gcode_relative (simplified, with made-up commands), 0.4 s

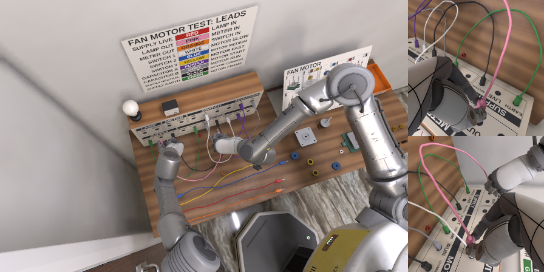R 660 -127 202, 59 -46 -66, 62 79 0, 0, tips 17 40 134, 18 62 136, 7 49 67, -11 47 60. L 824 46 185, 86 -2 -51, 40 66 64, 0, tips 17 -38 134, 17 -61 136, 7 -48 68, -11 -47 60. Base. Camera 480 174 1187, 22 -25 -94, -77 -64 -1

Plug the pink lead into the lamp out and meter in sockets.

T1 G91 G1 X19.2 Y18.2 Z-1.9 A0.0 B0.1 C5.0 S0.5
T2 G91 G1 X26.2 Y-16.0 Z-13.0 A0.4 B-0.1 C-0.9 S0.0
T2 M100 (thumb) -0.1 1.3 1.1
T2 M100 (index) -1.0 -1.3 1.0
T2 M100 (middle) 0.0 -1.2 -1.2
T2 M100 (ring) 0.0 -0.5 -0.9
